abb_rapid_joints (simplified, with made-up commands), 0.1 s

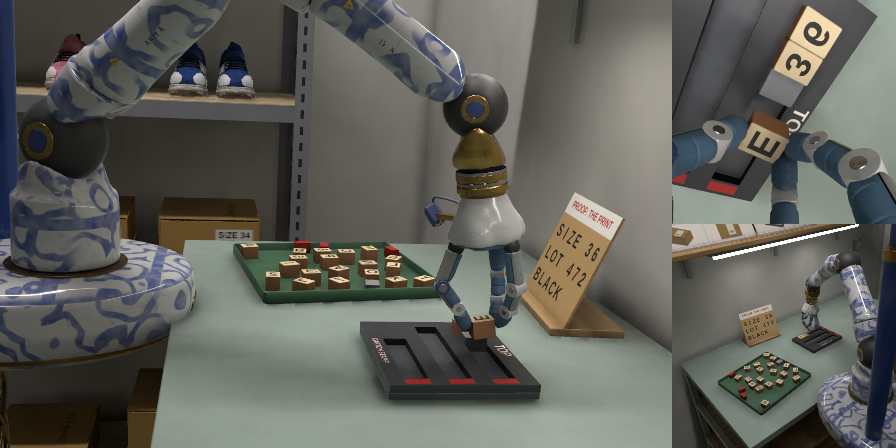R joints 28 40 10 86 -5 45 -16, 593 -198 67, 17 -2 -98, 98 -3 17, 19, tips 0 -35 147, 7 5 147, -7 5 147. Torso joints 536. Base. Camera 259 -1115 372, 14 97 -21, 99 -14 5
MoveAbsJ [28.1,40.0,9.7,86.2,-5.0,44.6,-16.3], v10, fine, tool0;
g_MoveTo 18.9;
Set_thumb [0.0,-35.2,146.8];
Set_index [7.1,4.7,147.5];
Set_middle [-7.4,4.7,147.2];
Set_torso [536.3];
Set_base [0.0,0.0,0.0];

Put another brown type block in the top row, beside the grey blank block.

MoveAbsJ [29.6,41.1,10.9,86.4,-4.0,43.4,-18.3], v60, fine, tool0;
g_MoveTo 4.0;
Set_thumb [0.0,-28.5,145.4];
Set_index [5.9,1.2,146.3];
Set_middle [-5.2,-0.5,145.0];
Set_base [0.0,0.1,0.0];
